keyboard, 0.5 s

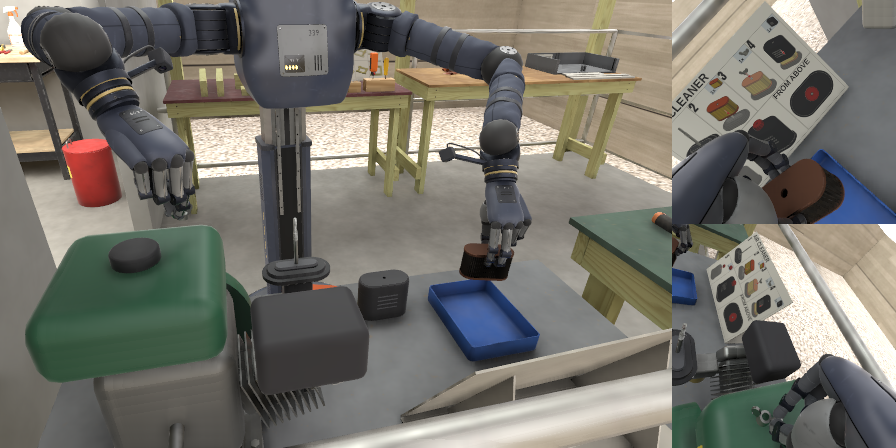R -210 266 518, 0 100 0, 86 0 -52, 0, tips 15 39 123, 17 53 125, 7 45 64, -10 43 57, -21 42 52. L 306 452 718, 1 100 1, 1 -1 100, 37, tips 15 -20 124, 24 -72 125, 6 -72 125, -10 -43 56, -22 -42 51. Base. Camera 633, 1 48 88, 100 -2 0

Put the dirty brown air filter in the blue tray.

R> thumb 1 0 0 index 0 -1 -1 L> d8 f60 w2 e2 x15
